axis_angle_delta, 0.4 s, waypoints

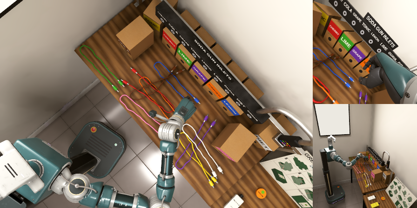R 603 -346 231, 27 -7 -96, 96 0 27, 15, tips 15 25 125, 15 68 125, 6 44 74, -10 40 66, -21 39 59. Base. Camera 445 -280 1338, 7 4 -100, 56 -83 1

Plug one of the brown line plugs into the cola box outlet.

position: 7.8 8.1 -8.0; rotation: -0.66 -0.34 0.67 28.8; gripper: 1.5; thumb: 0.0 0.0 0.0; index: -0.1 0.0 0.0; middle: 0.0 0.0 0.0; ring: 0.0 0.1 0.0; little: 0.1 0.0 0.1
